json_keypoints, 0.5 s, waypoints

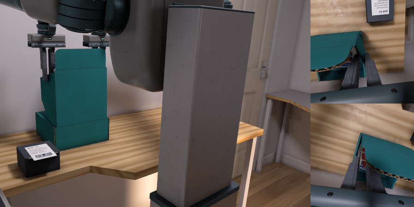R 554 -95 300, 0 0 -100, -8 100 0, 18. L 566 124 299, 0 1 -100, 1 100 1, 14. Base. Camera -571 583 547, 71 -65 -27, -66 -75 6
{"right": {"points": [554.1, -94.9, 419.5, 555.7, -114.1, 299.6, 552.8, -75.9, 299.5]}, "left": {"points": [566.4, 123.7, 419.5, 566.2, 141.4, 299.6, 565.9, 107.5, 299.4]}, "base": [0.0, 0.0, 0.000]}

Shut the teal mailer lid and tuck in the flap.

{"right": {"points": [562.2, -99.1, 415.8, 562.7, -115.7, 295.8, 561.4, -82.8, 295.7]}, "left": {"points": [571.9, 110.4, 416.1, 574.4, 127.0, 296.1, 569.8, 93.8, 296.1]}, "base": [0.0, 0.1, 0.000]}
